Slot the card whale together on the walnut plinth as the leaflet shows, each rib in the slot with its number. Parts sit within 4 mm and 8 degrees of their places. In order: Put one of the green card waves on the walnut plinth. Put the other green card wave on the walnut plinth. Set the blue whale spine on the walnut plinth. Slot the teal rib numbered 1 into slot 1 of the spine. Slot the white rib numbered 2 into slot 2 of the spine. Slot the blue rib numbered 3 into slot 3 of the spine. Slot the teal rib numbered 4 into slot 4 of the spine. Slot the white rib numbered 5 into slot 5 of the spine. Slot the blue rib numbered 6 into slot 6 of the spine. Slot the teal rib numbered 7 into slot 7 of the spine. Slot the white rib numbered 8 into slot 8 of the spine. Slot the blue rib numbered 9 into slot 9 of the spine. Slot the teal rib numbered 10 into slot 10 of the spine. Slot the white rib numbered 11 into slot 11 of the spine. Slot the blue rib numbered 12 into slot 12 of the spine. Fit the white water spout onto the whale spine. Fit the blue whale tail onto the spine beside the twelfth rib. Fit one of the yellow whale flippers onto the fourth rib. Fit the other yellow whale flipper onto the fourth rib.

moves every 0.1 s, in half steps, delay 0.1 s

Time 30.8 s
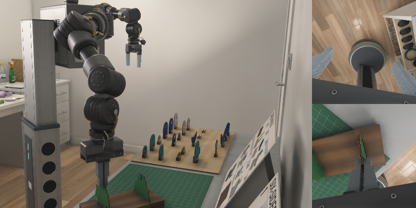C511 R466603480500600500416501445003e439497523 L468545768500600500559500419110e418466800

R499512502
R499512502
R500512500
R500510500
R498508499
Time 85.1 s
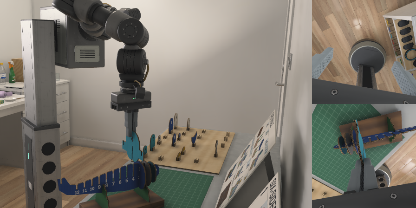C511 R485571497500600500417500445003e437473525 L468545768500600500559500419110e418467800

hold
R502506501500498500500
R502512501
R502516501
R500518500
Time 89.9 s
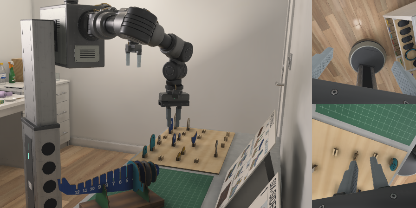C511 R522585583500600500402500478024e493491537 L468545768500600500559500419110e418467800

R528506606500514500500
R525506609500512500500
R523508611500512500500
R521508610502514501500
R518508611502514501500e576508596
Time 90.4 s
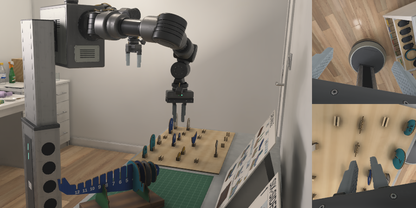C511 R528587612500600500400500490024e517494558 L468545768500600500559500419110e418467800

R516506611500514500500
R514506610501512498500
R510508611501512498500
R508508610500512500500
R506506611500512500500
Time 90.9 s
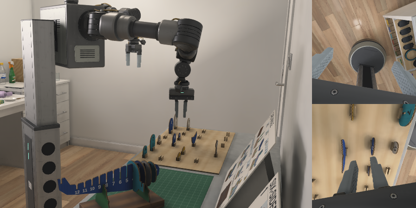C511 R532589641500600500400500502024e533497586 L468545768500600500559500419110e418467800

R503506613500514500500e531502611
R499508611502514501500e524490613
R501506612501512498500e516490617
R499506611501512498500e508504612
R499506611500512500500e500508609
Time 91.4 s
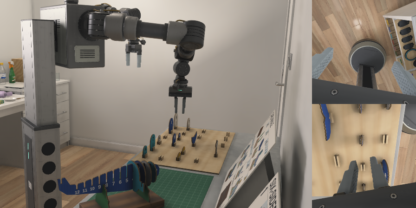C511 R532591671500600500401500514024e538497617 L468545768500600500559500419110e418467800

R499508611500512500500e493508605
R501506614501512498500
R499506611501514498500
R499508611502514501500
R499508607502512501500
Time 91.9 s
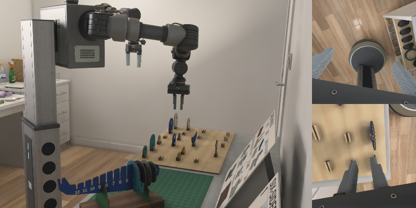C511 R532593700500600500403500526024e534500645 L468545768500600500559500419110e418467800

R499508601501510498500
R498516571501508498500
R500526534
R501520509
R503508499
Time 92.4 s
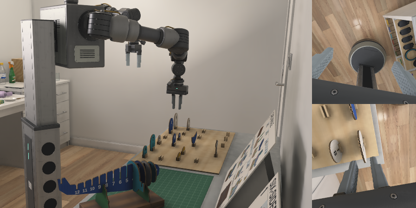C511 R532598716500600499405500532024e527504661 L468545768500600500559500419110e418467800

hold
hold
R500508500
R500518500
R501530498
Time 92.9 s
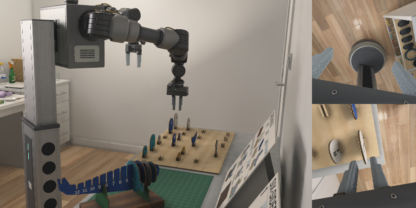C511 R532600716500600500405500532024e527505661 L468545768500600500559500419110e418467800

R501534498
R500532500
R500524500
Re497502501
R500504500
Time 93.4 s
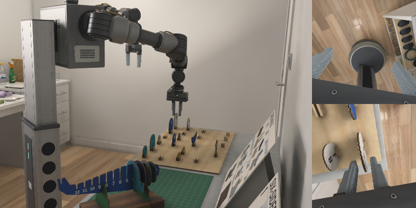C511 R532607716500600500405500532024e525510662 L468545768500600500559500419110e418467800

hold
R500500500500500500476
hold
R500500500
hold
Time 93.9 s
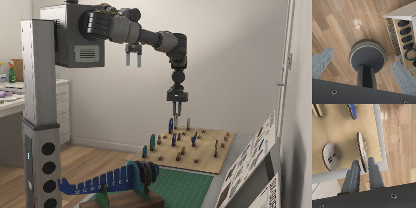C511 R532607716500600500405500531004e525509663 L468545768500600500559500419110e418467800

hold
hold
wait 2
R500482500
R499462496
R499438483500498500500
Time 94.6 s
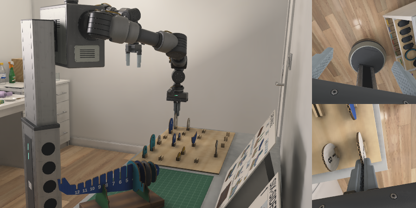C511 R532604716500600500405500531003e526507661 L468545768500600500559500419110e418467800

R500428466500496500500
R501440433499492502500
R500462403499490502500e540468404
R501478387499488502500e536476390
R500486384499488502500e528482396
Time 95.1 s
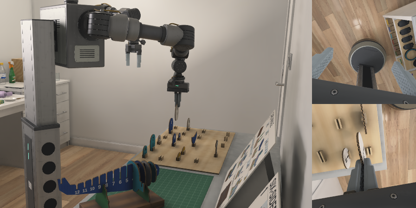C511 R532591700501600500403501526003e535498641 L468545768500600500559500419110e418467800

R499488386499488502500
R499490386500488500500
R499488386498486499500
R500488384497486501500
R500488384499488502500
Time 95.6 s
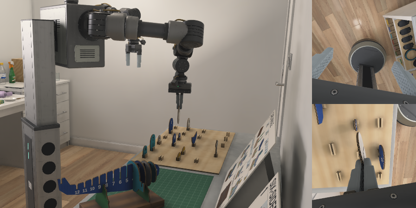C511 R533587670501600500401501514003e538495612 L468545768500600500559500419110e418467800

R499490386500488500500
R499488388500488500500
R496488389499488502500e469486389
R492488388499486502500e461484388
R491488387498486499500
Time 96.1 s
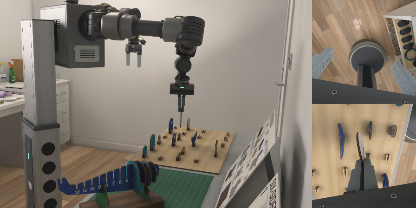C511 R532584640500600501400500503003e531492581 L468545768500600500559500419110e418467800

R489488387498488499500
R487488386500488500500
R482488389500486500500
R479488390500486500500
R477488389498488499500
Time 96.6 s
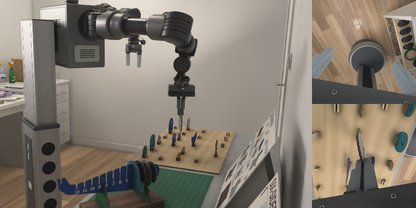C511 R529581610500600501401500490003e513491553 L468545768500600500559500419110e418467800

R475488391498488499500
R470488393499488502500
R468488393499488502500
R466488392500486500500e397478441 Le500500500
R463488393500486500500e402456453
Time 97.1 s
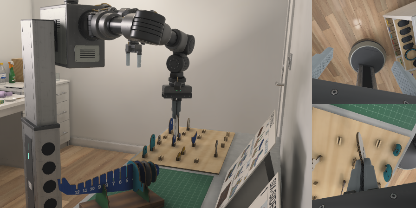C511 R521578581500600501402500479003e486490533 L468545768500600500559500419110e418467800

R461488395498488499500e409440464
R458486396499488497500e406444471
R456486397498488499500e407454476
R455486399500488500500e408466480
R451488400500488500500e413472488
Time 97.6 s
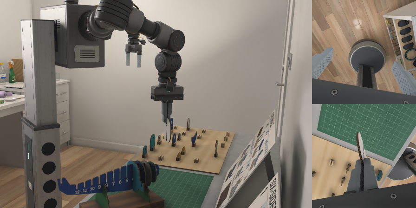C511 R510574554500600500405500468003e462477525 L468545768500600500559500419110e418467800

R449490399500486500500e416478492
R447488398500486500500
R446488400500488500500
R448488401498488499500
R448488401498488499500
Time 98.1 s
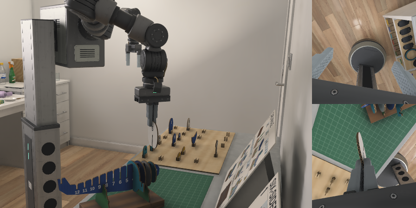C511 R497572527500600500410500457003e443471525 L468545768500600500559500419110e418467800

R449488399498488499500e463490505
R449488399500486500500
R450488402500486500500
R452492409498488499500
R467508439
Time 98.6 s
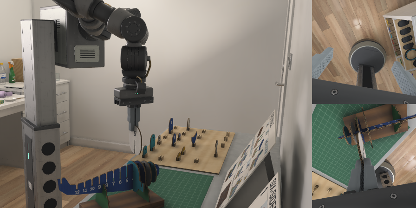C511 R483568500500600500416501446003e436468526 L468545768500600500559500419110e418467800

R485520470
R497518491499498502500
hold
hold
hold
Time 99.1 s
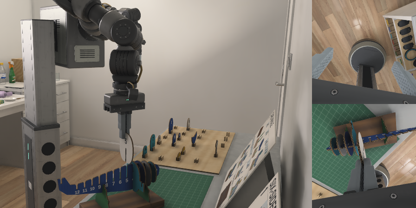C511 R480572494500600500417500444003e437470525 L468545768500600500559500419110e418467800

hold
hold
R502508501
R502514501
R500520500
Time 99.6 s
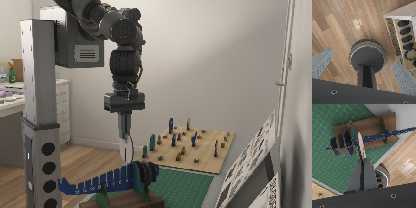C511 R480572494500600500417500444003e437471525 L468545768500600500559500419110e418467800

R498524499
R500534500
R500544500
R500548500
R502550501e504542495
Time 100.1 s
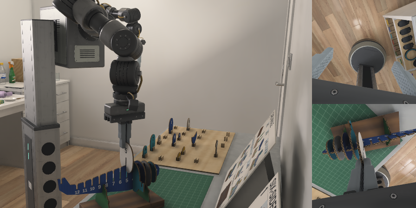C511 R480581494500600500417500444003e439477524 L468545768500600500559500419110e418467800

R502550501
R499550502
R498538499
R500526500
R500514500
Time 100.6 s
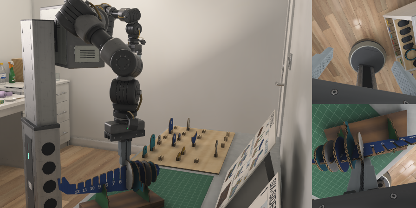C511 R480593494500600500417500444003e441486523 L468545768500600500559500419110e418467800

hold
hold
hold
R498500499500500500510
hold
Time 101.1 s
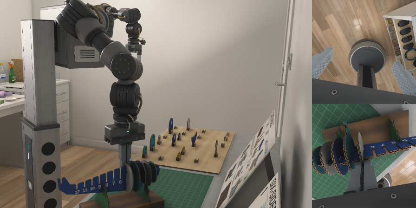C511 R481595494500600500417500444003e441486523 L468545768500600500559500419110e418467800

hold
hold
hold
hold
R499482502
R501462503
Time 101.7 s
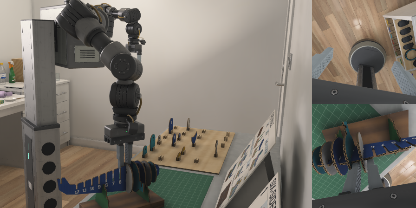C511 R480594494500600500417500444013e441485523 L468545768500600500559500419110e418467800

R504440508500502500500
R510428520500504500500
R525444552500508500500
R541472581500512500511
R550494597502514501500e507508498
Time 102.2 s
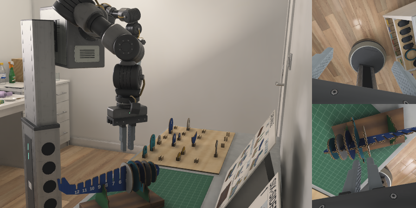C511 R484580502500600499415500448013e438475524 L468545768500600500559500419110e418467800

R555504602502514501500
R555510602502514501500
R552510603500514500500
R552510603500514500500
R552510603501514498500e559526500
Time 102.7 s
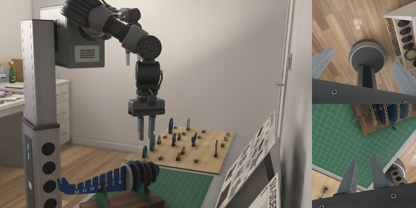C511 R498582528500600499409500459024e448480524 L468545768500600500559500419110e418467800

R552510603503514499500e570528506
R551510601502514501500e579524509
R551510601499514502500e592524515
R555508602500514500500e596518521
R548510604500514500500e596522527
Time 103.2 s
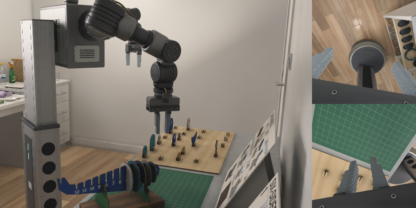C511 R512584555500600500404500471024e470486527 L468545768500600500559500419110e418467800

R545508605500514500500
R541508606500514500500
R538510607502514501500
R534510608502516501500
R529510611500516500500
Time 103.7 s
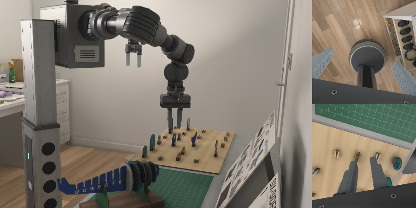C511 R523587583500600500401500484024e497491539 L468545768500600500559500419110e418467800

R525508611500514500500
R522508612500514500500
R517508615501514498500
R511510613501514498500e578514597
R508510612500514500500e571510599
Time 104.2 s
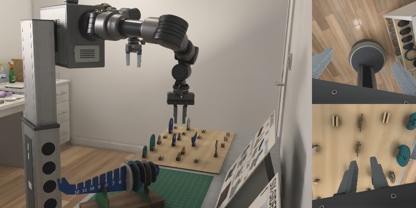C511 R529589613500600500400500497024e520496562 L468545768500600500559500419110e418467800

R505508613500516500500e564514607
R498508615500516500500e556514607
R496510616500514500500e548514610
R492508615502514501500e539514614
R488508614502514501500e531506617
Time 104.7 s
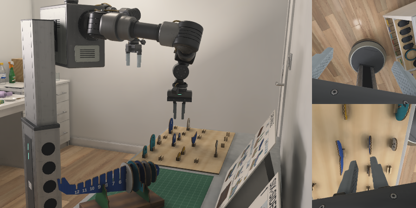C511 R529592643500600500401500511024e534499592 L468545768500600500559500419110e418467800

R488508614500514500500e525498622
R488508614500512500500e516498623
R489510612501512498500
R488508614501514498500
R487508609500514500500
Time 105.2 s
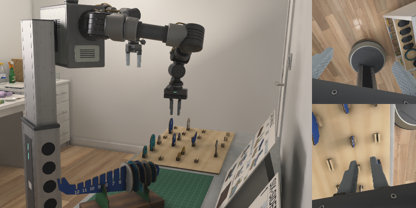C511 R526595674500600500403500523024e538501623 L468545768500600500559500419110e418467800

R490510602502512501500
R493520572502508501500
R494526536500504500500
R499518510501502498500
R500508500
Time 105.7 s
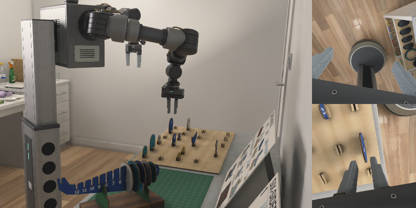C511 R524599693500600499405500531024e535505639 L468545768500600500559500419110e418467800

hold
hold
R500508500
R500518500
R500530500
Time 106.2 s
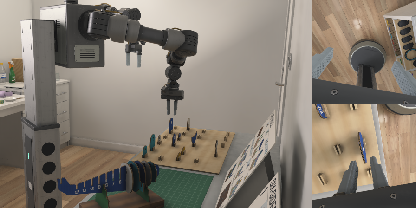C511 R524601692500600500405500532024e535507639 L468545768500600500559500419110e418467800

R500534500
R500532500
R500522500
R500512500
R500504500
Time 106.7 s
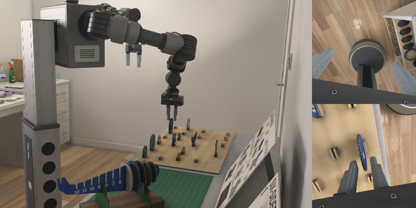C511 R524608692500600500405500532024e533511640 L468545768500600500559500419110e418467800

hold
R500500500500500500476
hold
hold
hold
hold
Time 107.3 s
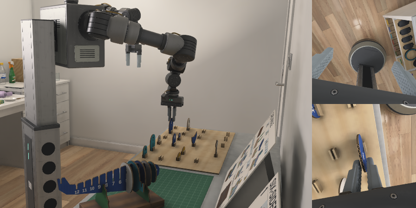C511 R524608693500600500405500532004e533511640 L468545768500600500559500419110e418467800

hold
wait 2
R500482500e504482499
R499462497
R501440485500498500500
R502428467500496500500
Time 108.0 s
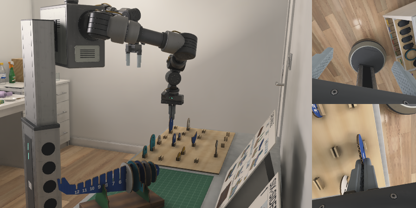C511 R524603692501600500405500531003e535506638 L468545768500600500559500419110e418467800

R507440435499492502500e519446437
R509460408499490502500e517448415
R510478392499488502500e512462401
R511484388499486502500e504474390
R511486388500486500500
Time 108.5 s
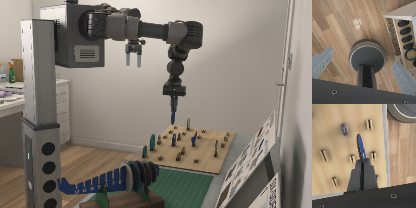C511 R527591671500600500403500523003e538495615 L468545768500600500559500419110e418467800

R511486390498488499500
R509486389498488499500
R507486389499486502500
R504486390500486500500
R501486389500486500500
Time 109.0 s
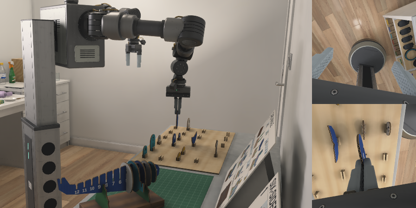C511 R529587642500600500401500511003e532492584 L468545768500600500559500419110e418467800

R498486390498486499500
R494486389498488499500
R490486389500488500500
R487486391500486500500
R483486391500486500500
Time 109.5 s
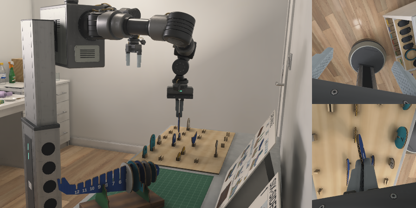C511 R528584613500600501400500499003e515491555 L468545768500600500559500419110e418467800

R479486390498486499500
R477486391498486499500
R474486393499486502500
R469486395499486502500e400494438
R465486394500486500500e400474446 Le500500500
